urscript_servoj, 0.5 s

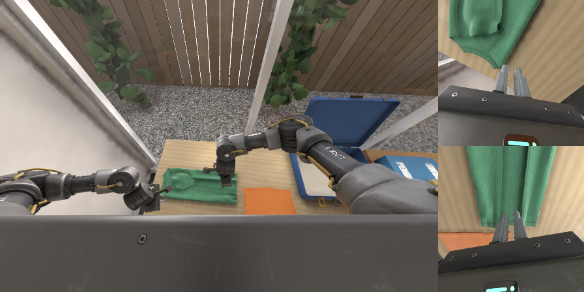R joints 63 2 -109 90 -70 -27 77, 367 -27 96, 0 0 -100, 99 17 0, 12. L joints 37 51 -90 123 -58 -58 64, 280 284 97, 17 0 -98, -97 -18 -17, 14. Torso joints 938. Base. Head 0 58. Camera 120 -1 839, 53 0 -85, 0 -100 0
servoj([1.0922, 0.0409, -1.9052, 1.5708, -1.2151, -0.4799, 1.3514]) # right
rq_move(228) # right
servoj([0.6414, 0.8894, -1.5656, 2.1424, -1.0206, -1.0089, 1.1178]) # left
rq_move(223) # left
set_torso([0.938])
set_base([0.000, 0.000, 0.0000])
set_head([-0.0014, 1.0126])

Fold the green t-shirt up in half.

servoj([1.0918, 0.0368, -1.9051, 1.5660, -1.2158, -0.4793, 1.3513]) # right
servoj([0.6375, 0.8926, -1.5655, 2.1440, -1.0122, -1.0112, 1.1099]) # left
set_base([0.000, 0.000, 0.2628])
